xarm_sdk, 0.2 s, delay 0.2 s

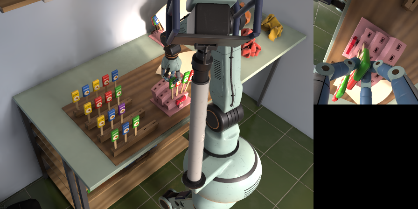R 323 -75 201, -2 -10 -99, 100 2 -2, 6, tips 0 -18 147, 5 4 146, -6 4 146. Base. Camera -436 800 1242, 48 -50 -73, -67 -74 6
arm.set_servo_cartesian([323.3, -74.9, 200.9, -178.6, 5.8, 91.4])
arm.set_gripper_position(33)
arm.move_thumb(0.0, -18.5, 146.7)
arm.move_index(5.2, 4.2, 145.8)
arm.move_middle(-5.8, 4.0, 145.9)
base.move(0.0, 0.0, 0.0)

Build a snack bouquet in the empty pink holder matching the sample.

arm.set_servo_cartesian([323.3, -75.2, 182.9, -178.8, 6.3, 91.4])
arm.set_gripper_position(21)
arm.move_thumb(0.0, -2.3, 139.1)
arm.move_index(-11.7, -6.3, 133.0)
arm.move_middle(12.4, -6.6, 132.7)
